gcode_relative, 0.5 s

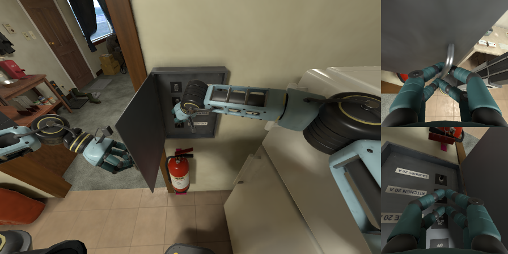R 570 111 1227, 53 31 -79, -50 86 0, 0, tips 19 -6 130, 19 7 130, -19 7 130, -19 -6 130. L 334 236 1203, 4 -76 -65, -95 -22 20, 0, tips 18 4 129, 19 -5 131, -19 -12 133, -19 -5 126. Camera 139 13 1584, 72 9 -69, 13 -99 0

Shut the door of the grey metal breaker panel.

T1 G91 G1 X2.2 Y-1.8 Z22.7 A-0.6 B0.6 C0.0 S21.0
T1 M100 (thumb) 0.0 -17.2 1.7
T1 M100 (index) 0.0 18.0 2.5
T1 M100 (middle) 0.0 17.0 2.3
T1 M100 (ring) 0.0 -17.7 1.8
T2 G91 G1 X0.1 Y-10.6 Z-2.0 A-0.1 B-0.1 C1.0 S0.0
